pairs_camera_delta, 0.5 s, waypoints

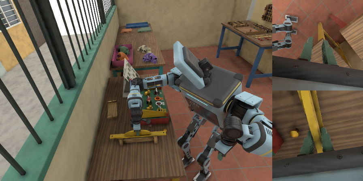R 12 313 1220, 7 81 58, 2 58 -81, 18. L 420 322 807, 9 81 58, -81 40 -43, 22. Base. Camera 1065, -8 -81 -58

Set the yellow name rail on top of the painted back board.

R: position x=-2 y=-17 z=-12 grip=-18
